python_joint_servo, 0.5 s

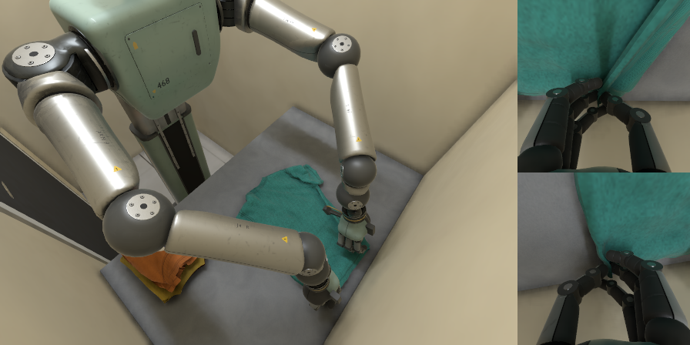R joints 81 15 -111 59 -49 -5 49, 709 -102 33, 31 10 -95, 3 99 12, 0, tips 0 -2 144, 23 13 144, 0 15 149, -23 -8 143. L joints 84 9 -114 60 -54 -11 50, 703 85 42, 35 3 -94, 4 100 5, 0, tips 0 3 144, 23 -11 145, 0 -13 148, -23 3 144. Torso joints 790. Base. Camera 650 -291 785, -38 42 -82, 76 65 -2
right.servo_j([1.421, 0.258, -1.935, 1.027, -0.858, -0.083, 0.863])
right.gripper.move(0.000)
right.move_thumb(0.000, -0.002, 0.144)
right.move_index(0.023, 0.013, 0.144)
right.move_middle(0.000, 0.015, 0.149)
right.move_ring(-0.023, -0.008, 0.143)
left.servo_j([1.459, 0.164, -1.990, 1.052, -0.942, -0.196, 0.881])
left.gripper.move(0.000)
left.move_thumb(0.000, 0.003, 0.144)
left.move_index(0.023, -0.011, 0.145)
left.move_middle(0.000, -0.013, 0.148)
left.move_ring(-0.023, 0.003, 0.144)
torso.move(0.790)
base.move(0.000, 0.000, 0.000)

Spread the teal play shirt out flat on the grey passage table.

right.move_thumb(0.000, 0.009, 0.138)
right.move_middle(0.000, -0.001, 0.143)
left.servo_j([1.453, 0.123, -1.988, 1.034, -0.991, -0.207, 0.914])
left.move_thumb(0.000, -0.009, 0.138)
left.move_index(0.023, -0.011, 0.144)
left.move_middle(0.000, 0.001, 0.143)
